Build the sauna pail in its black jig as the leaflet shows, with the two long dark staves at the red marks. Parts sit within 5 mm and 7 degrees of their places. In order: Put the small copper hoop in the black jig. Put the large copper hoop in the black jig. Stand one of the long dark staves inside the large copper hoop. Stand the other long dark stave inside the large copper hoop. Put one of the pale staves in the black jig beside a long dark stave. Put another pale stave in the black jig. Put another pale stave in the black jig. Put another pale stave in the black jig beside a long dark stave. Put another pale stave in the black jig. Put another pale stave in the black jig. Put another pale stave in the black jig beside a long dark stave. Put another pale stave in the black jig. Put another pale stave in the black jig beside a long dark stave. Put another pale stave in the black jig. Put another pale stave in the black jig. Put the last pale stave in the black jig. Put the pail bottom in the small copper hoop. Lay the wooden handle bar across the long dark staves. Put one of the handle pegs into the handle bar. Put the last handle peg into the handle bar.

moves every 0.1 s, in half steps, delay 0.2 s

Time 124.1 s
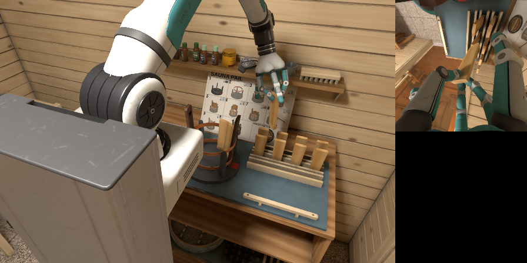C537 R563616459521590461597486520007t500488646i589471645m506510646r494510646l400467640e505505411

R407500541505550504500
R404498533508550502500
R403498527510552500500
R401500521509552503500
R401502518504552507500
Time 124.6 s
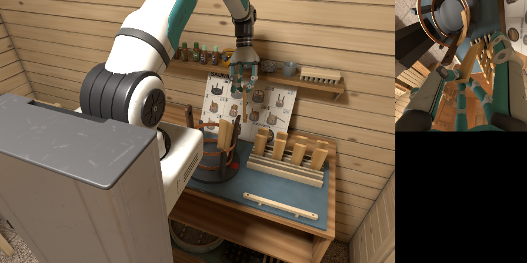C537 R537616471500592460595487472007t500488646i589471645m506510646r494510646l400467640e499507416

R402502516500552507500
R404504512496552508500
R412504509494546506500
R427504506496538505500
R448502501501528504500
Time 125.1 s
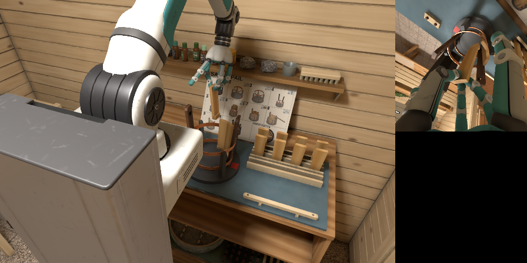C537 R510617477478591465571491430007t500488646i589471645m506510646r494510646l400467640e493505417

R470500499502518503500m487478482r512474480
R487500499501508502500
hold
hold
hold
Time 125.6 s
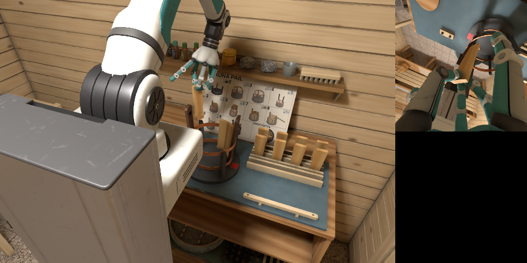C537 R499618478470590469557491419007t500488646i589471645m506510646r494509646l400467640e491504417

hold
hold
hold
R504498495
hold
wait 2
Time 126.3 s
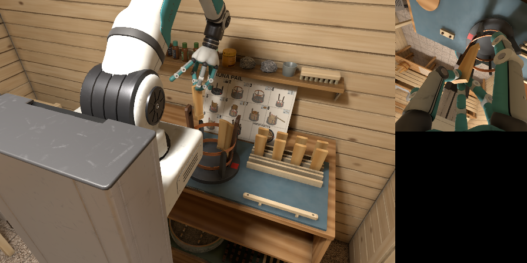C537 R499618478470590469558492419007t500488646i589471645m506510646r494509646l400467640e491504417

R502512496497498499500
R502528496496498501500
R499544496496498501500
R499554496494498499500
R498560494494498499500
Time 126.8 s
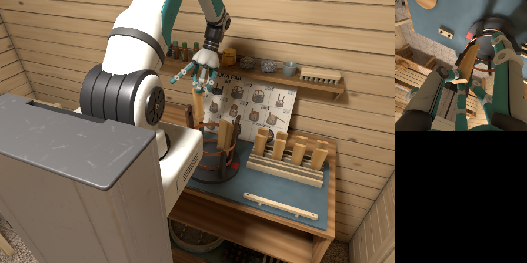C537 R499622478470590467558490419007t500488646i589471645m506510646r494509646l400467640e492508420

R501562494497498499500
R501564494500496500500
R501564494
R500562493501498497500
R500556493502498499500
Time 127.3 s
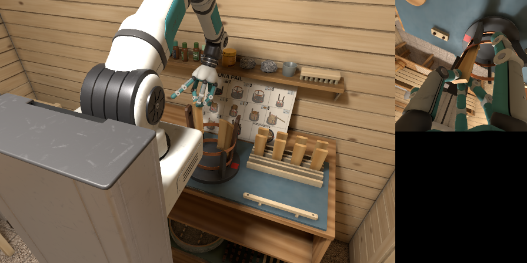C537 R499638477471588463560487421007t500488646i589471645m506510646r494509646l400467640e493517425

R499546496501496502500r511474480
R501534494504496502500
R500528493505496504500
R500524493504496502500
R501520494503496501500
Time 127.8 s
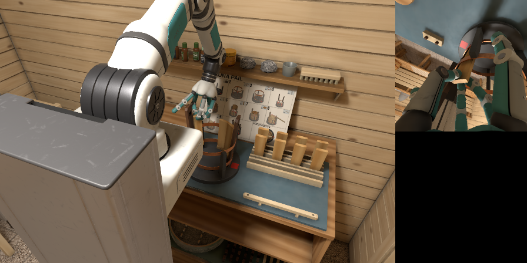C537 R499653476472589463563488423007t500488646i589471645m506509646r494509646l400467640e494526429

R498518494502496499500
R498514494500496500500
R498510494500496500500
R501506494m488477482
R501502494500498500500
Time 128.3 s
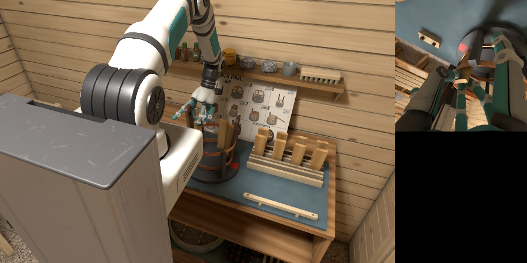C537 R498658475473589463566489425007t500488646i589471645m506509646r494509646l400467640e494529430

R501498497
hold
hold
R501500497t500524482m490481485r511477483
Rt500511494m496491495r504490494
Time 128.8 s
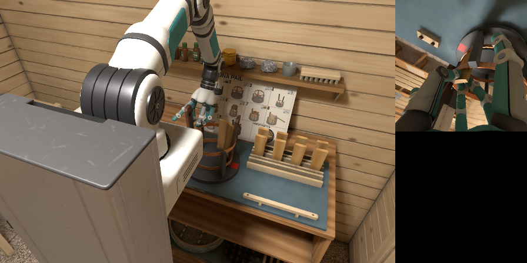C537 R498659475473589463567489426007t500488646i589471645m506509646r494509646l400467640e494530430

Rt500499500m500500501r500500501
Rm500501500r500501500
R502498496m500501499r499501499
R501494497t500500499m500500499r500500499
R499480498t500499499m501501499r499501499
R497460499t500494500i506498497m504505500r496505500l497499498
R494430506t500489500i513496492m506508500r492510499l494498495
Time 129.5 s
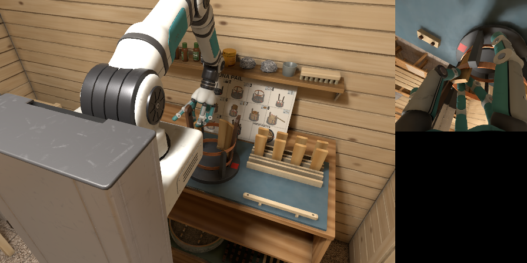C537 R498658475473589463567489426012t500485646i589471645m507511646r492511647l400467640e493528430

R492404510t500488500i515495491m508510501r491511500l491497493
R494384509500496500500t500493501i514496490r494508501
R503378505500490500500i511497491r497504501
R533402492503472498500i508498493
R566434480506454494500i506498495l496499497
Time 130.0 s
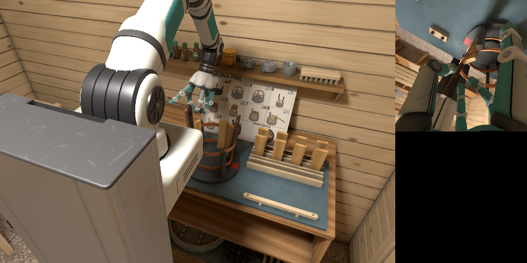C537 R497635477474589463568490428038t500472647i605466635m515521646r484522646l393465635e490513423

R584462470507446493500i503499498l496499496
R590478465507442493500i502499499l496499496
R593484463508440494500
R592486462508440494500
R592490462508440494500
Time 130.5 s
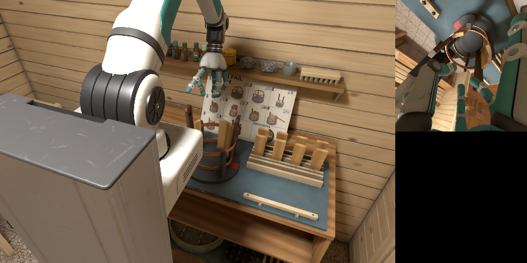C537 R516622471496593462593489464039t500472647i613463629m516522647r484523647l388464630e492502415

R592494462511442495500
R595496462511442498500
R595496462512442499500
R594498460512442499500
R596500459512442499500
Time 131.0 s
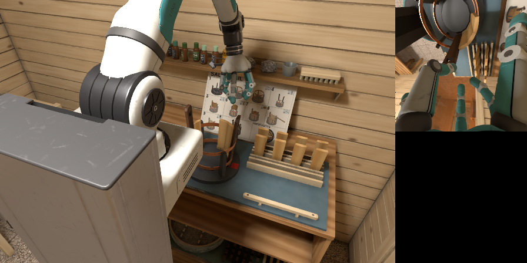C537 R542620461517595475598487517039t500472647i612464630m516522647r484523647l387464629e497494405

R596506459510442500500
R597514461511444502500
R598522460509446503500
R598528460509448503500
R595534462508452504500
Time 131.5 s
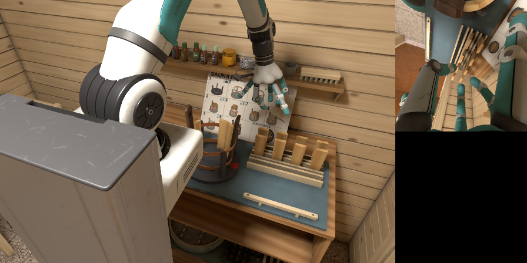C537 R568622452523597497576485563039t500472647i612464630m516522647r484523647l387464629e508492395

R589538464507456503500
R580548468507460503500
R570560472505466504500
R547572480504476502500
R519576489502488499500
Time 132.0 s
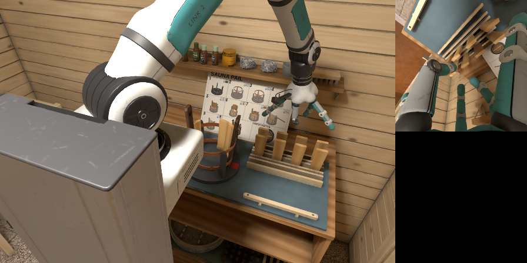C537 R593634443516598512545482588039t500472647i612464630m516522647r484523647l387464629e525503391

R502564496
R497548499
R497526499
hold
hold
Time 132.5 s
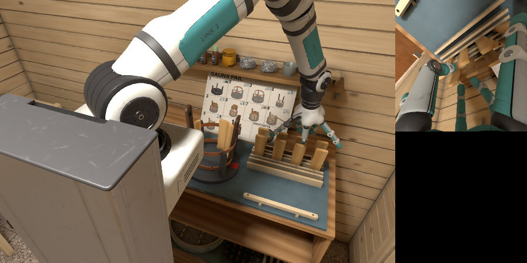C537 R597650441515598514537482591039t500472647i612464630m516522647r484523647l387464629e531513393

hold
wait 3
R496498501
hold
hold
hold
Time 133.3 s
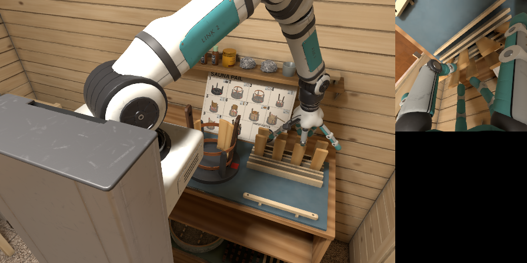C537 R597651441515598514537481591039t500472647i612464630m516522647r484523647l387464629e532514394

R498512501t500504500m498498500r502498500
R498528504t500506500m497496500r503496500
R499538506t500506500m497496500r503496500
R500538507t500506500m497496500r503495500
R499536506500498500500t500506500m497495500r503495500
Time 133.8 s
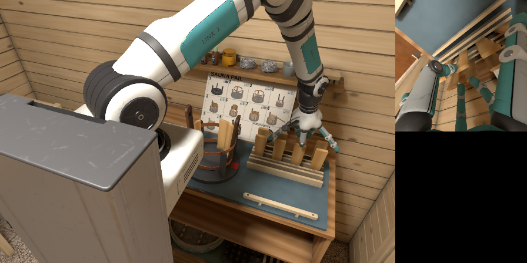C537 R597655442515598514537482591035t500476647i612464630m515521647r485521647l387464629e533516395

R498530504t500506500r503495500
R498516501t500506500m497495500r504495500
R497506499t500506500m497495500r504495500
Rt500506499m497495499r504495499
Rt500503499m496495499r504495499
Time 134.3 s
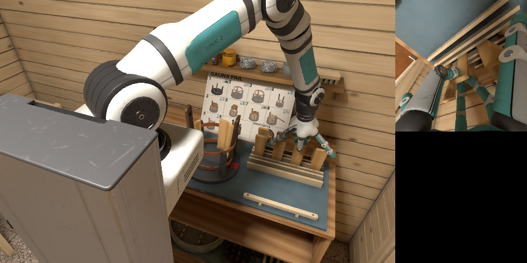C537 R597664444515598514537482591017t500486647i612464630m510514647r490514647l387464629e535523397

Rt500508495m496495496r504494496l501500501
Rt500519487i498501502m490487490r509486490l505501504
Rt500529478i495502504m486480483r514479482l506502505
R499490498t500530477i493503506m486478482r515477481l506502505
R499476498i494502505m487478482r514477481l506502505
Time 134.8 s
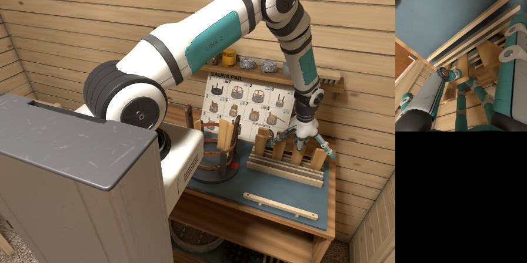C537 R597664444515598514537482591009t500489646i611464631m507511646r493511646l390464631e535523397

R498454497i494502505m488478483l506502505
R498430497i494502504r513477481l506502504
R498408497i494502504l506502504
R499386498l506502504
R499370498i495501503m489478483l507502504
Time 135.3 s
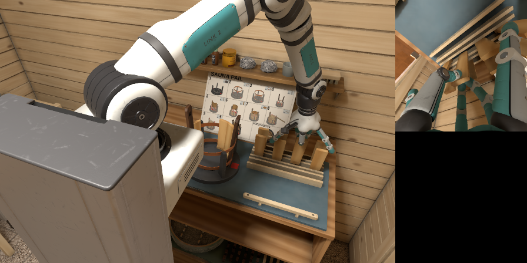C537 R597655443515598514537481591008t500490646i602467638m506511646r494511646l398467638e532517395

R497364499500502500500i495501503l507502504
R485380506500512500500r512477482l507502504
R459416521498534501500
R435454532498554504500i498501501r512476481l504501502
R426480538498564504500
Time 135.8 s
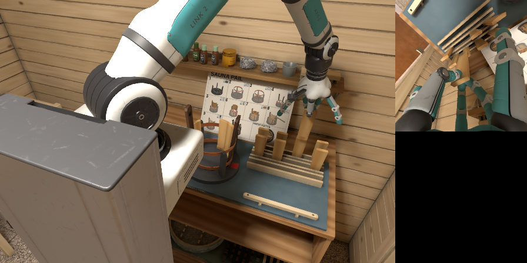C537 R596622444516598514540481590008t500489646i595469643m506511645r494511646l407470643e521497388

R424492537499566503500
R422496538499568503500i498501501m490477483r511476481
R421498537498568504500
R422498538498568504500
R422498538499568503500
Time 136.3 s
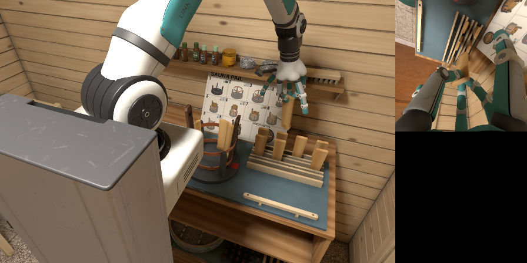C537 R575616455518598501586484548008t500489646i592470644m506511645r494511646l411471645e508492395

R421498537499570503500
R421496534499570503500
R420496532499568503500
R418498529502568503500
R418498524502568503500i498500500m491477483r510475481
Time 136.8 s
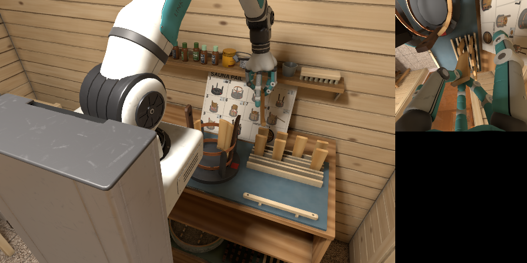C537 R555616464513599490599486493008t500489646i592470644m506511645r494511646l411471645e502493401

R418498522502568503500
R416500523502568503500
R418500524502568503500
R419502526502568503500
R423502528502566503500i499501501m492477484r509475482
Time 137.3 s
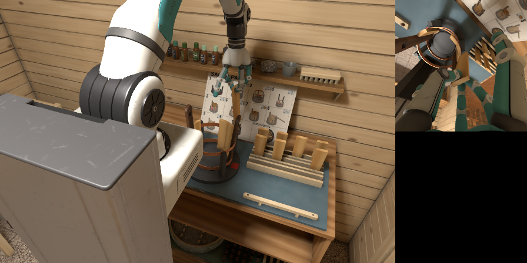C537 R532616472503599486575488435008t500489646i589471645m506511645r493511646l411471645e495494406

R429504527504560502500
R441504523503550501500
R458502516501536502500
R477500508501524502500
R489500502
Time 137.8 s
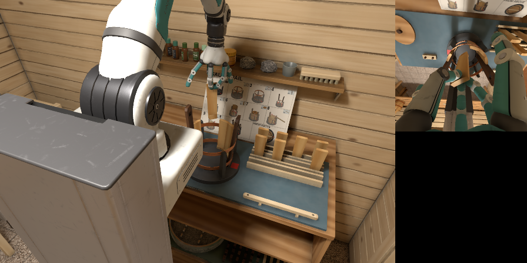C537 R512617480495599489527491404008t500489646i589471645m507511645r493510646l411471645e489494409

R499498498
Rt500529477m493477484
hold
hold
hold
hold
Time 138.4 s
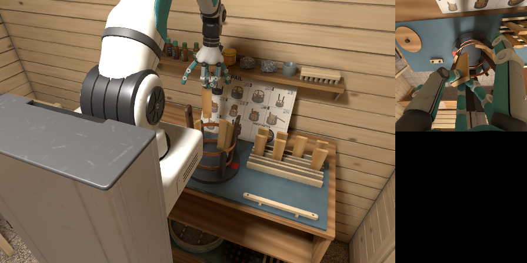C537 R509617482493599490517491402008t500489646i589471645m507510645r493510646l411471645e488495409

R504498495m494477485r508475482
hold
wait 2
R501514497
R501530497
R502544499
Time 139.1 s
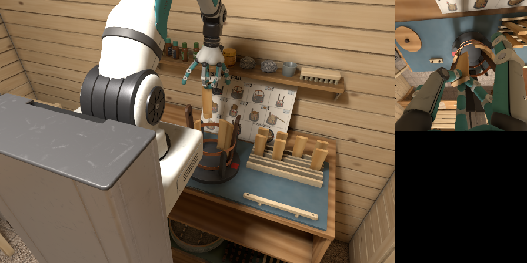C537 R509618481493599490517491402008t500489646i589471645m507510645r493510646l411471645e488495410

R502552499501498502500m495477485r507474482
R501560497
R499562496498498501500
R498564494497498499500
R498564494499496498500
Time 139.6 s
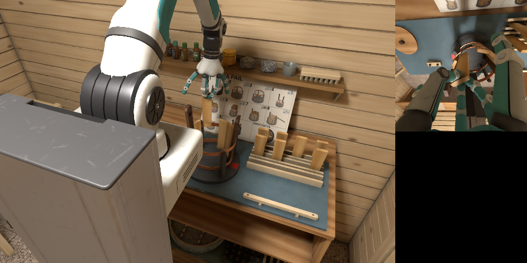C537 R509632482492599490518491402008t500489646i589471645m507510645r493510646l411471645e490503416

R499562496
R499556496
R498546494503496501500
R498534494506496501500m496477486r506474482
R498528494506496501500
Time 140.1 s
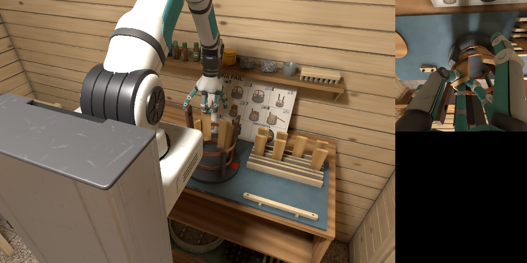C537 R508648481493599488520490403008t500489646i589471645m507510645r493510646l411471645e491511422

R498524494506496501500
R498522494503496501500
R498518494500496500500
R499514496500496500500
R498510497500496500500
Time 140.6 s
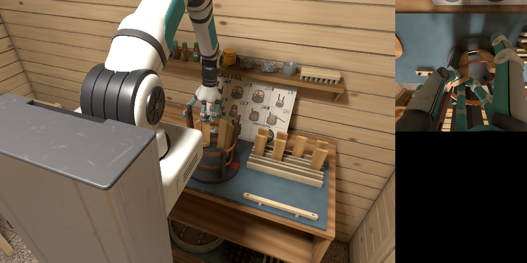C537 R508656480492599491524493403008t500489646i589471645m507510645r493510646l411471645e492515424

R499506496
hold
Rm497477486r505474482
hold
hold
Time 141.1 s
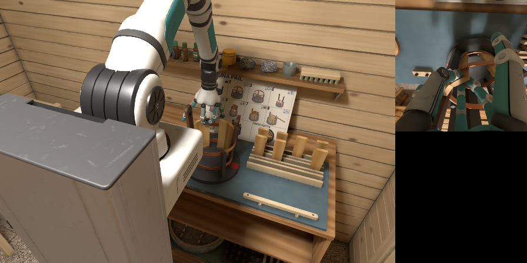C537 R507659480493599491527493404008t500489646i589471645m507510645r493510646l411471645e492517425

R501500497t500525482m496482489r506479486
Rt500510494m499493497r502492496
Rt500499500m501500500r499500500
Rm501500500r499500500
R501498497m501501500r499501500
R501494497t500500499
R500482500t500499499m502502499r498502499
R499464503t500493499i507498497m505505500r496505500l493498497
R499436506t500488499i515495492m507509500r493508500l487496492
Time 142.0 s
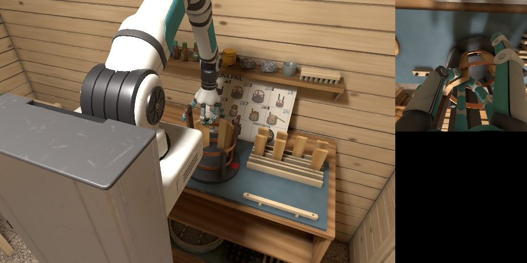C537 R507658480493599490527493404013t500485647i589471645m508512646r492512646l411471645e492516424

R500410510t500488500i515495491m508510501r493509501l484495490
R499390513500498500500i511496492m505506501l485495489
R505384511498492501500i505498496m502503501l489497492
R529400497498476501500i505498496l493498494
R555426482497458499500i506498495l496499496
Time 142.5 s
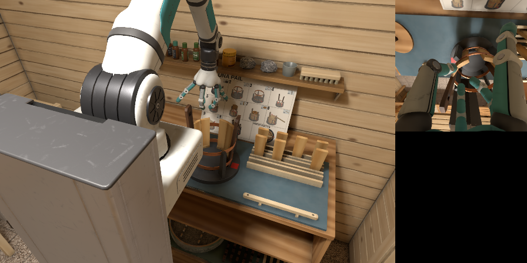C537 R507636483493599491528493404038t500473646i602467638m516522646r484522646l393465634e490505418

R575456468496448501500
R583478463496444501500i504499497
R584488460496442498500
R583488458496440498500i504499497
R583488458496440498500i504498496l499500500
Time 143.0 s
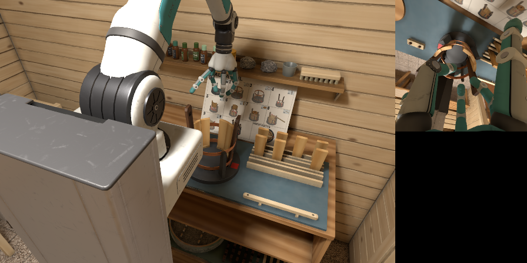C537 R524622476498599486565491425039t500472646i608465634m516522646r484522647l388464629e493498411

R585490457496440498500i503499497
R585492457496440498500i503499497
R583494458498442497500
R584496460498442497500
R585498457498442497500
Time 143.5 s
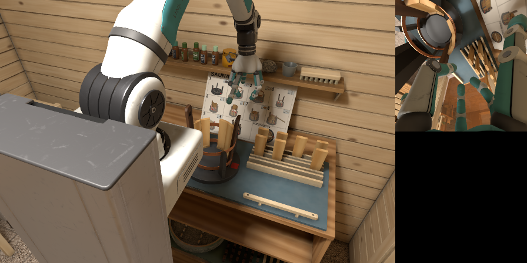C537 R549620464509599485597488477039t500472646i611464631m516522646r484522647l387464629e501496404

R585498457499442496500
R585498457499442496500
R585502457498442497500
R585506457498442497500
R586512456499444496500
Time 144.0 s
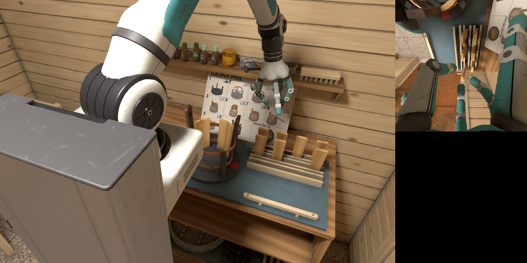C537 R570620454517598491595486526039t500472646i611464631m516522646r484522647l387464629e508495399

R586518456501446494500
R586526456501448494500
R588532455499450496500
R588534455501450497500
R585538457501452497500
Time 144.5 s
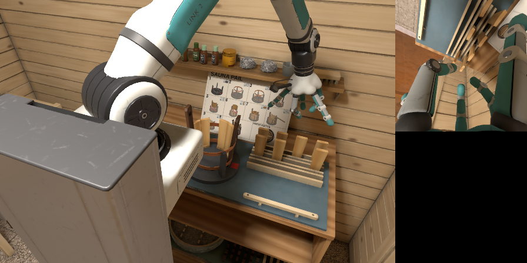C537 R594625443523597501570483570039t500472646i611464631m516522646r484522647l387464629e518498393

R574550462502460496500
R556562472502468496500
R532570483501480497500
R512572492
R501558497
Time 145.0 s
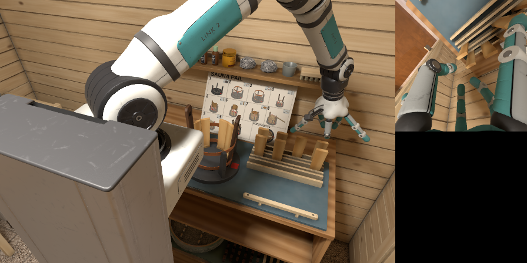C537 R614642434522597510538481591039t500472646i611464631m516522646r484522647l387464629e534513389

R497540499
R494518499
R496504498
hold
hold
